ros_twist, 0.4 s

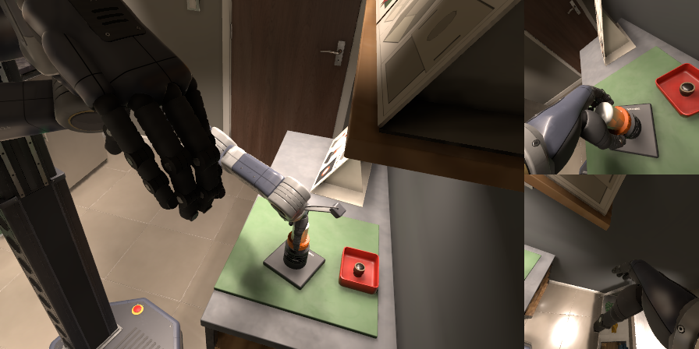R 547 -104 1421, 0 0 -100, 100 0 0, 96, tips 15 -12 123, 21 106 124, 4 106 125, -13 107 122, -28 104 102. L 527 333 949, 8 0 -100, 33 -94 2, 67, tips 15 -6 125, 21 -87 126, 4 -88 126, -12 -89 122, -28 -91 109. Base. Camera 746 -267 1592, -40 70 -59, 84 53 6

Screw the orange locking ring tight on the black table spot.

right_twist: {linear: {x: 0.000, y: 0.000, z: 0.000}, angular: {x: 0.00, y: 0.00, z: 0.00}}
right_gripper: {position: 0.096}
right_thumb: {thumb_x: 0.000, thumb_y: 0.000, thumb_z: 0.000}
right_index: {index_x: 0.000, index_y: 0.000, index_z: 0.000}
right_middle: {middle_x: 0.000, middle_y: 0.000, middle_z: 0.000}
right_ring: {ring_x: 0.000, ring_y: 0.000, ring_z: 0.000}
right_little: {little_x: 0.000, little_y: 0.000, little_z: 0.000}
left_twist: {linear: {x: 0.001, y: -0.002, z: -0.019}, angular: {x: -0.03, y: 0.17, z: 0.73}}
left_gripper: {position: 0.053}
left_thumb: {thumb_x: 0.000, thumb_y: -0.017, thumb_z: 0.000}
left_index: {index_x: 0.000, index_y: 0.016, index_z: 0.000}
left_middle: {middle_x: 0.000, middle_y: 0.020, middle_z: 0.000}
left_ring: {ring_x: 0.000, ring_y: 0.018, ring_z: 0.000}
left_little: {little_x: 0.001, little_y: 0.017, little_z: 0.001}
cmd_vel: {linear: {x: 0.000, y: 0.000}, angular: {z: 0.000}}
